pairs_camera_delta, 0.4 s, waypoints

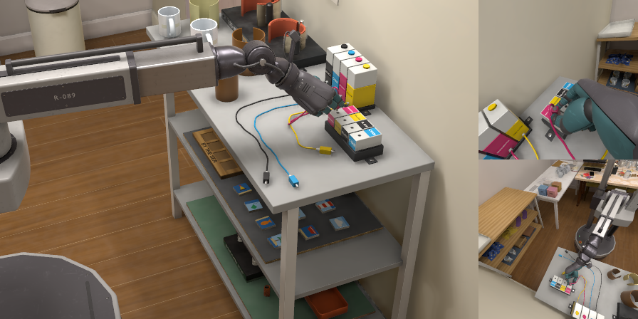R 225 -142 1895, 50 20 84, 67 53 -52, 0, tips 14 43 122, 16 69 123, 7 33 72, -8 30 67, -17 31 60. Base. Camera 1105, -1 -80 -59

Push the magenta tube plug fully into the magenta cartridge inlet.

position x=+1 y=+1 z=+2 rotation rx=+0.0 ry=-0.2 rz=+0.2 thumb thumb_x=+1 thumb_y=+8 thumb_z=-3 index index_x=+0 index_y=-4 index_z=-1 middle middle_x=+0 middle_y=-1 middle_z=+1 ring ring_x=-1 ring_y=+0 ring_z=-1 little little_x=+1 little_y=+0 little_z=+1 | base forward=+0 left=+0 turn_left=+0.0
